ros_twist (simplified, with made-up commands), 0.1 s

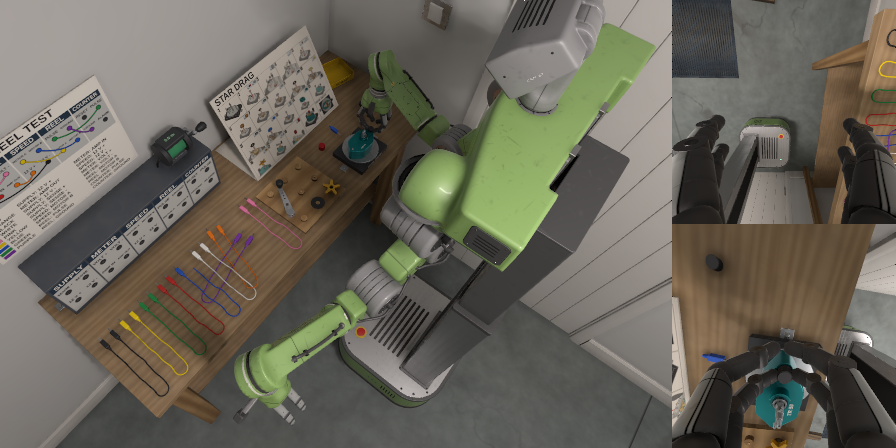R 468 -276 82, 0 0 -100, -98 -18 0, 3, tips 18 -11 145, 18 8 144, -18 15 147, -18 -15 146. L 151 567 190, 1 -1 -100, 100 0 1, 126, tips 18 74 147, 18 -74 147, -18 -74 147, -18 74 147. Base. Camera -26 639 1309, 26 -39 -88, -79 -62 4

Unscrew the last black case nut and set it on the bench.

right_twist: {linear: {x: 0.025, y: 0.015, z: 0.003}, angular: {x: -0.01, y: 0.03, z: 1.90}}
right_gripper: {position: 0.004}
right_thumb: {thumb_x: 0.004, thumb_y: 0.051, thumb_z: -0.016}
right_index: {index_x: 0.000, index_y: -0.059, index_z: -0.024}
right_middle: {middle_x: 0.000, middle_y: -0.060, middle_z: -0.028}
right_ring: {ring_x: 0.000, ring_y: 0.060, ring_z: -0.020}
left_twist: {linear: {x: 0.000, y: 0.000, z: 0.000}, angular: {x: 0.00, y: 0.00, z: 0.00}}
left_gripper: {position: 0.126}
left_thumb: {thumb_x: 0.000, thumb_y: 0.000, thumb_z: 0.000}
left_index: {index_x: 0.000, index_y: 0.000, index_z: 0.000}
left_middle: {middle_x: 0.000, middle_y: 0.000, middle_z: 0.000}
left_ring: {ring_x: 0.000, ring_y: 0.000, ring_z: 0.000}
cmd_vel: {linear: {x: 0.000, y: 0.000}, angular: {z: 0.00}}
